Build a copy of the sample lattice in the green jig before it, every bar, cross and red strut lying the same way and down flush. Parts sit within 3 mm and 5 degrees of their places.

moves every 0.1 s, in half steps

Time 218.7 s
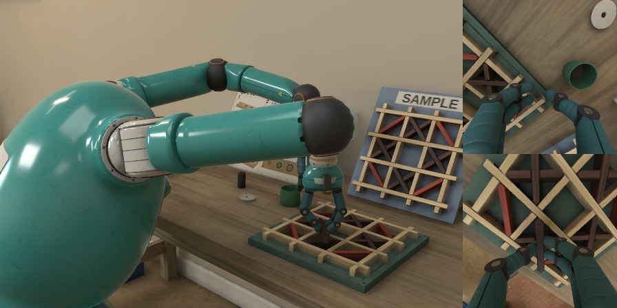C515 R552612507506600500600494505006t500489645i512512646m488511646e536538434 L548607562501600500497500600018t500518645i512483647m488483646e489540608

R500502500 L497500501
hold
hold
R500506500498500499500
R498514499
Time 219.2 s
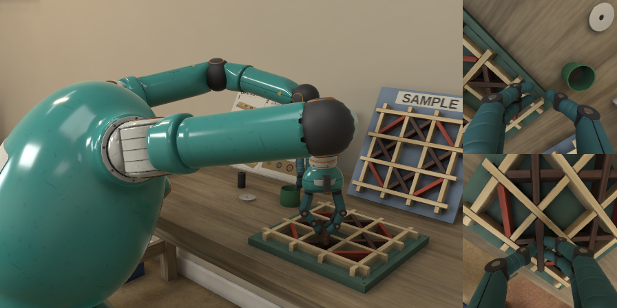C515 R552612507506600500600494505006t500489645i512512646m488511646e536538435 L547607562500600500497500600018t500518645i512483647m488483646e489540609

R498518499
R498518499
R500514500
R500510500
R500506500
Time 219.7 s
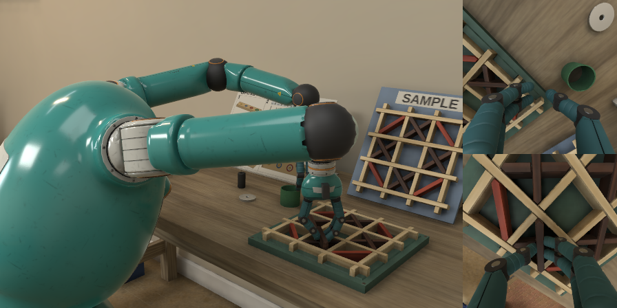C515 R551617507506600500600494505006t500489645i512512646m488511646e537540435 L547607562500600500497500600018t500518645i512483647m488483646e489540609

R500504500
hold
hold
Rt500515493i500487495m500486494 L480482492t500506500i500494500m500494500
Rt500504499i500497499m500496499 L457460483t500515500i500486500m500486500
R503502499t500499500i500501500m500501500 L443444475t500520500i500480500m500480500
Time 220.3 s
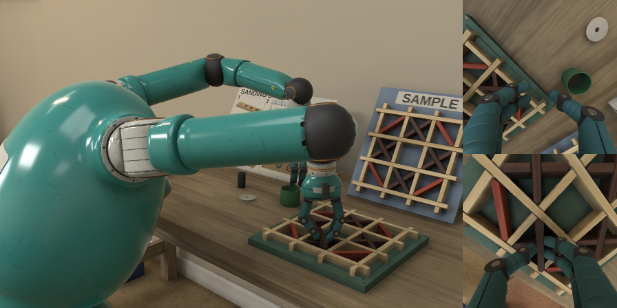C515 R551617507506600500600494506007t500488645i512513646m488512647e537540435 L541601559501600500497500600035t500527646i512475647m488475647e487536610

Rt500497500i500502500m500502500 L435438473t500516500
R500502500t500496500i500503500m500503500 L439442475501500503500
R500498500m500502499 L453454478
R500484500 L475476488
R497472501499502502500t500498500i500500499m500501499 L491492496
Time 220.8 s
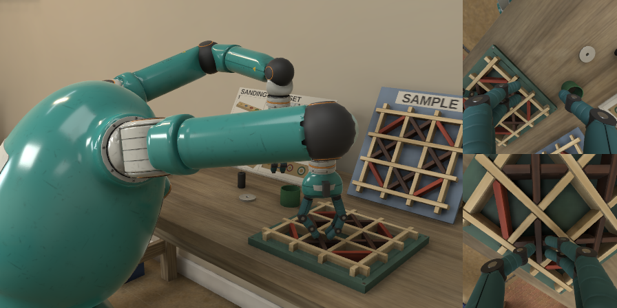C515 R551614507506600500600494505014t500484645i512516646m488515646e536540435 L529589554500600500497500600059t500539646i512462647m488462646e483528613

R485480500501502507500t500498500i500500499m500502500
R475494498503504510500i500501500
R479510498
R492520499
R498522499t500499501
